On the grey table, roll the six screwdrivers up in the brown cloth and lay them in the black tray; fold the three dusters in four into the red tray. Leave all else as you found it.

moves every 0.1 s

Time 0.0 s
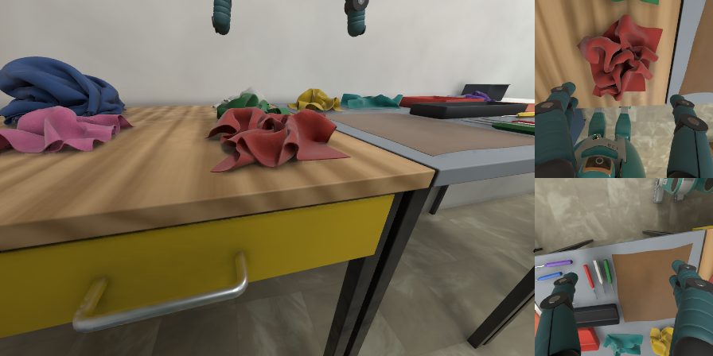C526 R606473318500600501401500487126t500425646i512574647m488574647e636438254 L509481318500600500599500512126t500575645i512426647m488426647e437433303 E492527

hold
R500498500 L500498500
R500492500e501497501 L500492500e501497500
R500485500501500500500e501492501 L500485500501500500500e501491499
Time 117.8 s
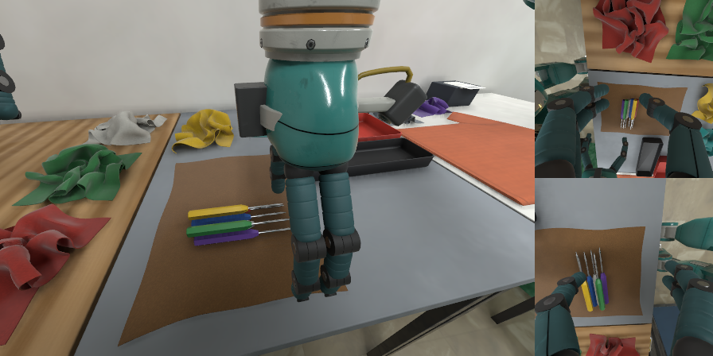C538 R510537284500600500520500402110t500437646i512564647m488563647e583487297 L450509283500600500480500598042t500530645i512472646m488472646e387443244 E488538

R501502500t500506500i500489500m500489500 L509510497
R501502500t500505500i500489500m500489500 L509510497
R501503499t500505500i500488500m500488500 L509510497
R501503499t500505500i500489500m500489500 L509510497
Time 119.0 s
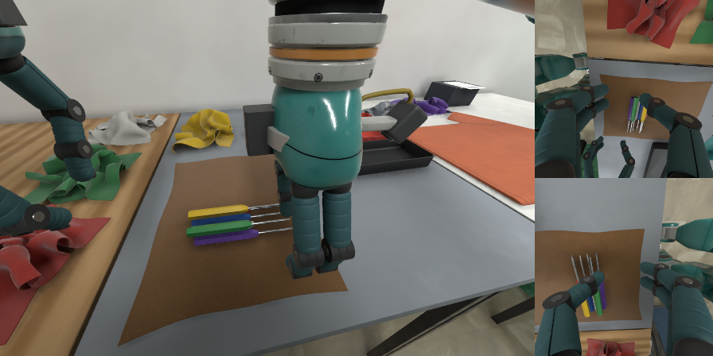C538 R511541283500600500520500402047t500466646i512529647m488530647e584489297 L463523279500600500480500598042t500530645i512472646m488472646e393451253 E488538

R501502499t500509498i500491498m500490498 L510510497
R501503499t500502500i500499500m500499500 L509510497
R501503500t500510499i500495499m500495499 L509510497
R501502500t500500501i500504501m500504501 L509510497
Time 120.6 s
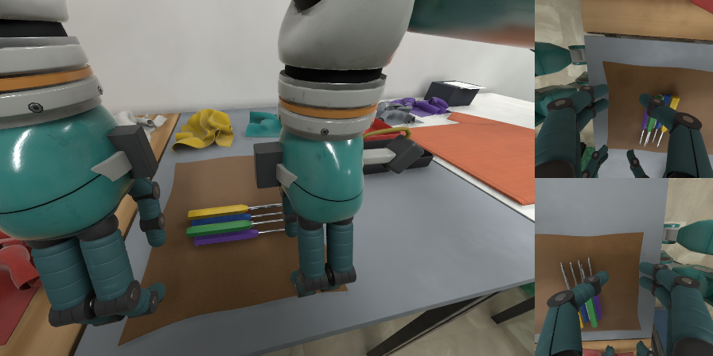C538 R513547281500600500520500402041t500470646i512528647m488529647e586492295 L476543275500600500480500598042t500530645i512472646m488472646e404464263 E488538

R501506499 L504514498
R501506499 L504513498
R500505499 L503511499
R500504500 L502509499
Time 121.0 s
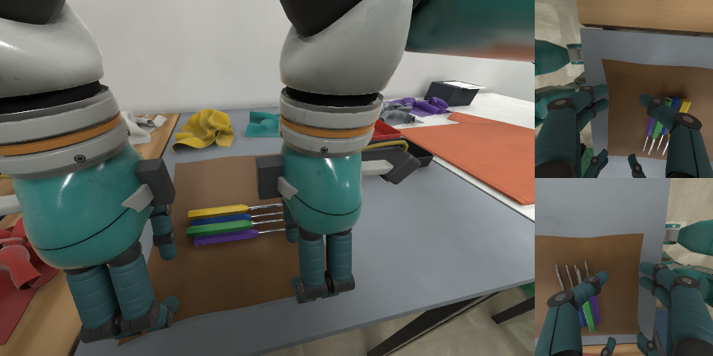C538 R513549281500600500520500402041t500470646i512528647m488529647e587494294 L477548274500600500480500598042t500530645i512472646m488472646e405468264 E488538

R500502500 L501506499
R500502500 L501504499
L501502500
hold
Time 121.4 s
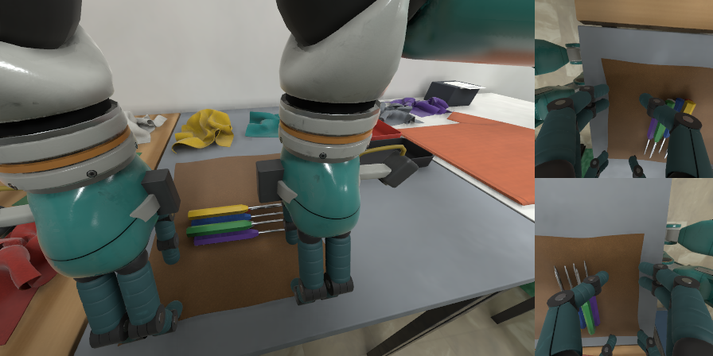C538 R513550281500600500520500402041t500470646i512528647m488529647e587494294 L477550274500600500480500598042t500530645i512472646m488472646e406470265 E488538

hold
hold
R500501500 L499502500
R500503500 L498504500
R500506501 L497505500
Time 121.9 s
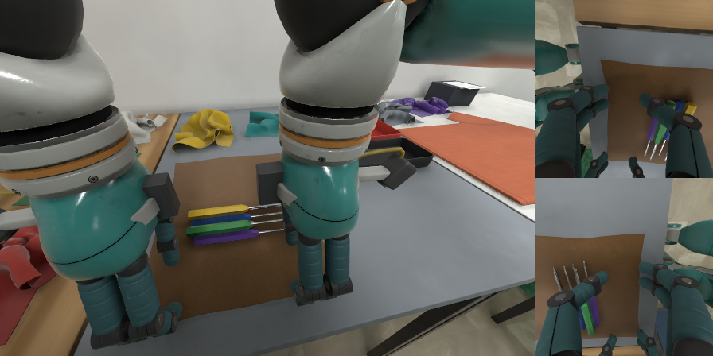C538 R513551281500600500520500402041t500470646i512528647m488529647e587495294 L477551274500600500480500598042t500530645i512472646m488472646e406470264 E488538

R500507502 L497506501
R500507501 L497507501e500500500
R500507500 L497508501
R500506500 L498506500
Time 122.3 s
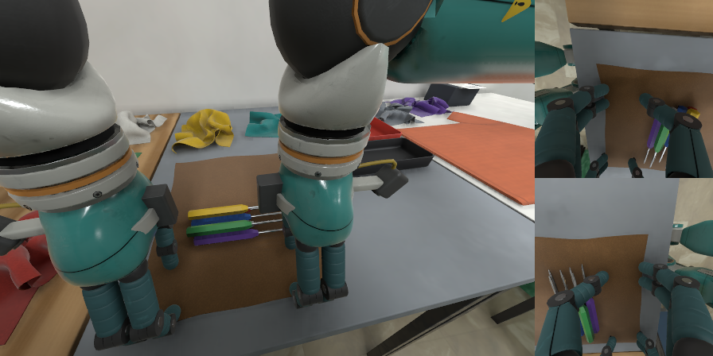C538 R513554281500600500520500402041t500470646i512528647m488529647e587496293 L476554275500600500480500598042t500530645i512472646m488472646e405471264 E488538

R500505501 L499505500
R500504500 L500504500
R500503500 L500503500
hold
R500501500 L500501500
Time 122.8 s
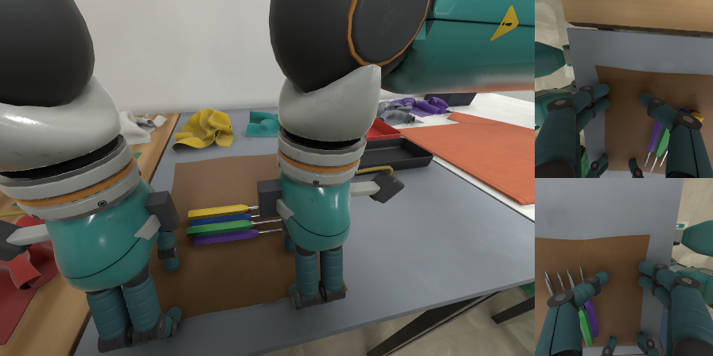C538 R513555282500600500520500402041t500470646i512528647m488529647e587497293 L476555275500600500480500598042t500530645i512472646m488472646e405472264 E488538

hold
Li500499501m500499501
Rt500504500i500496500m500496500 Lt500496501i500503501m500503501
R500502501t500505500i500495500m500495500 L500501501t500496500i500504500m500504500
Rt500505500i500495500m500495500 L500502502t500495500i500505500m500505500
R500502502t500505500i500495500m500495500 L499502502t500495500i500505500m500505500
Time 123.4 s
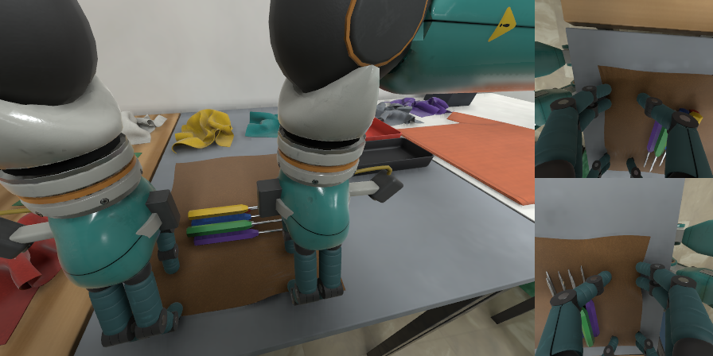C538 R513555282500600500520500402034t500474646i512524647m488525646e587497293 L476555275500600500480500598035t500527645i512475646m488475646e405472264 E488538

R499502503t500505500i500495500m500495500 L499502503t500495500i500505500m500505500
R499502503t500505500i500495500m500495500 L499502503t500495500i500505500m500505500
R500502503t500505500i500495500m500495500 L499502503t500495500i500505500m500505500
R500502503t500505500i500495500m500496500 L499502503t500495500i500504500m500504500
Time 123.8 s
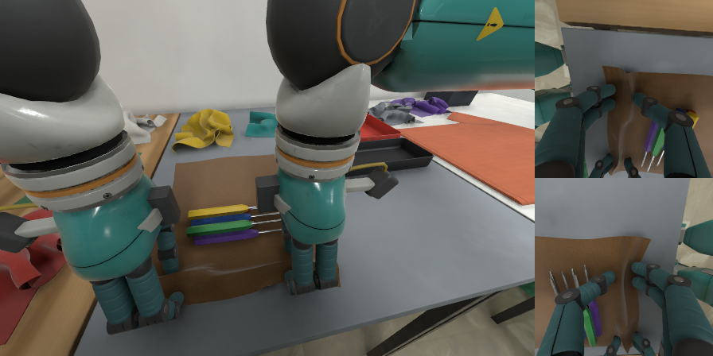C538 R512555284500600500520500402021t500480645i512518646m488518646e587497293 L475555276500600500480500598023t500521645i512481646m488481646e405472264 E488538

R500502503t500504500i500495500m500496500 L499502503t500495500i500504500m500504500
R500502503t500504500i500495500m500496500 L499502503t500495500i500504500m500504500
R500502503t500504500i500496500m500496500 L499502502t500495500i500504500m500504500
R500502503t500504500i500496500m500496500 L500502502t500495500i500504500m500504500
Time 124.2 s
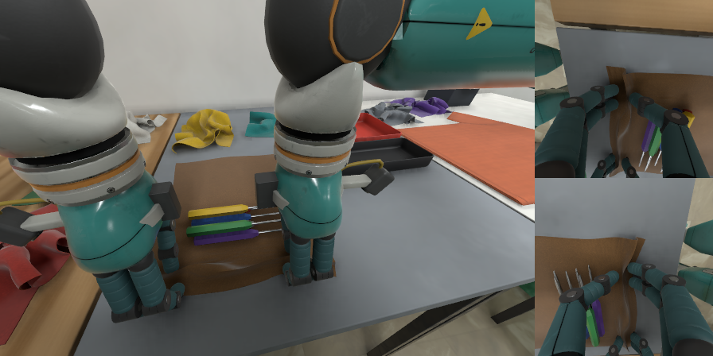C538 R512555285500600500520500402011t500485645i512513646m488514646e587496293 L475555278500600500480500598013t500516645i512486646m488486646e405472264 E488538

R500502503t500504500i500496500m500496500 L500502503t500495500i500504500m500504500
R500502503t500504500i500496500m500496500 L499502503t500495500i500504500m500504500
R500502503t500504500i500496500m500496500 L499502502t500496500i500504500m500504500
R500502503t500504500i500496500m500496500 L499502502t500496500i500504500m500504500
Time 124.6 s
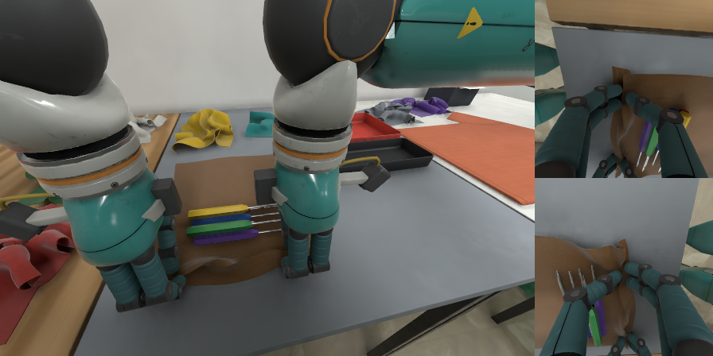C538 R512555286500600500520500402003t500489645i512508646m488510646e587496293 L475555279500600500480500598004t500511645i512490646m488489646e405472264 E488538

R500502503t500504500i500496500m500496500 L500502503t500495500i500504500m500504500
Rt500504500i500496500 Li500504500m500505500
R500502502t500504500i500495500m500496500 Lt500495500i500505500
Rt500505500i500495500 Lt500499500i500505500m500500499
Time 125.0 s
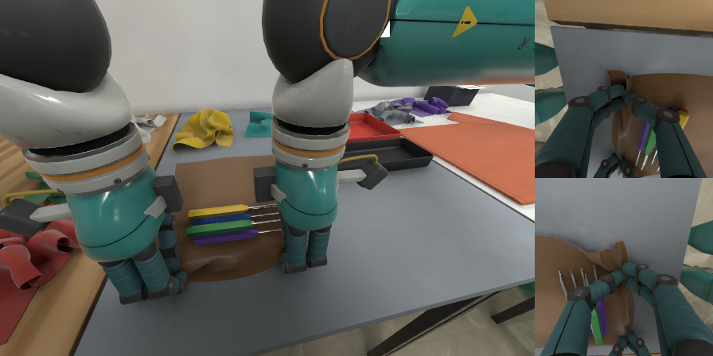C538 R508557284500600500520500402000t500492646i512506647m488508647e583497291 L471557277500600500480500598000t500508646i512493647m488491647e401473262 E488538

Rt500500499i500494500m500495500 L499503500i500505500
Rt500500499i500498499m500495500 Li500506500m500499500
Rm500494500 Lt500494497i500503498m500503499
Rt500502499i500497499m500499499 Lt500485493i500509495m500510496
